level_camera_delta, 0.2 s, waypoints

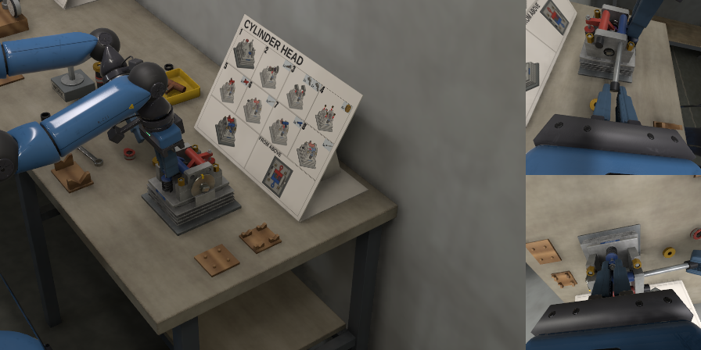R -185 1101 1436, 11 99 10, -58 -1 81, 10. L -251 1117 1575, 43 65 -62, -82 0 -57, 15. Base. Camera 2076, 0 61 79, 100 -1 0

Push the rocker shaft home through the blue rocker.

R500500500500500500490 L499495500504500503485 B500500500
